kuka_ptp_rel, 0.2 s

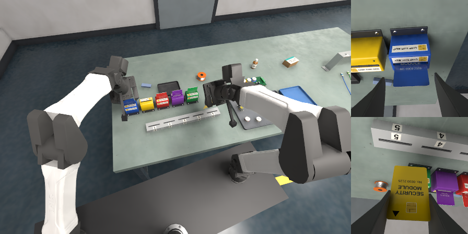R joints -10 -16 138 16 82 -8, 375 -338 925, 68 3 -73, -2 100 2, 53. L joints 31 48 56 48 101 23, 539 28 900, 50 -8 -86, 11 99 -3, 70. Camera 19 -24 1493, 50 -19 -84, -35 -94 0

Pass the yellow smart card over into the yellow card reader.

R: PTP_REL {A1 3.46, A2 -8.38, A3 5.16, A4 -4.36, A5 -4.92, A6 -1.65}
R: GRIP(49.9)
L: PTP_REL {A1 -1.42, A2 -1.22, A3 -5.54, A4 8.72, A5 -6.85, A6 4.14}
